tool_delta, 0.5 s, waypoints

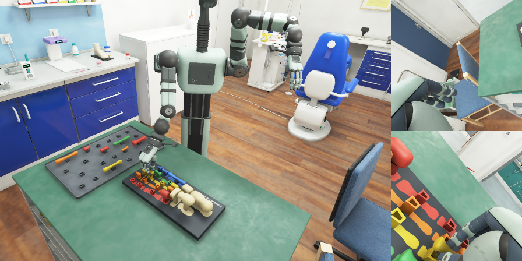R -166 728 795, 3 100 -2, -63 0 -78, 1, tips 13 29 105, 15 47 106, 6 37 53, -8 36 47. L 420 368 985, 0 100 0, -4 0 100, 81, tips 13 10 103, 18 -89 104, 3 -89 105, -11 -90 102. Base. Camera 796, 3 54 84, 100 -5 0

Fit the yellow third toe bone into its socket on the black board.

R499500509500501500499t503512496i501489496m500500500r500500500 L500500500500500500500 B500500500
